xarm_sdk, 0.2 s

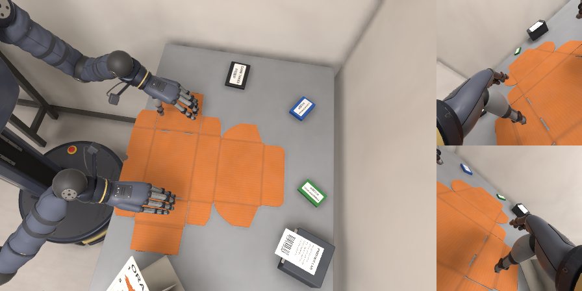R 563 -118 911, 30 4 -95, 94 13 31, 96, tips 15 -12 123, 21 106 124, 4 106 125, -13 107 122, -28 104 102. L 564 162 910, 30 -4 -95, -94 13 -31, 96, tips 21 9 124, 21 -107 124, 4 -107 125, -13 -107 122, -28 -104 102. Base. Camera 762 -294 1732, -5 41 -91, 98 18 2
right.set_servo_cartesian([563.0, -117.9, 911.0, 162.1, 0.1, 98.0])
right.set_gripper_position(850)
right.move_thumb(15.0, -12.1, 123.1)
right.move_index(21.1, 105.7, 124.2)
right.move_middle(4.0, 106.3, 125.3)
right.move_ring(-12.5, 106.7, 121.6)
right.move_little(-28.1, 104.4, 102.2)
left.set_servo_cartesian([563.6, 161.7, 910.1, -162.1, 0.0, -98.1])
left.set_gripper_position(850)
left.move_thumb(21.2, 9.2, 124.1)
left.move_index(21.2, -106.8, 123.8)
left.move_middle(4.0, -107.3, 125.1)
left.move_ring(-12.6, -107.2, 121.5)
left.move_little(-28.2, -104.4, 102.2)
base.move(0.0, 0.0, 0.0)

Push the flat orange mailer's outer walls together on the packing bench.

right.set_servo_cartesian([563.0, -117.9, 910.6, 162.1, 0.1, 98.0])
right.move_thumb(14.9, -12.0, 123.1)
left.set_servo_cartesian([563.6, 161.8, 909.8, -162.1, 0.0, -98.1])
left.set_gripper_position(587)
left.move_thumb(78.2, -64.8, 99.2)
left.move_index(26.2, -141.8, 99.8)
left.move_middle(4.0, -137.3, 115.1)
left.move_ring(-14.6, -128.2, 112.5)
left.move_little(-32.2, -109.4, 98.2)
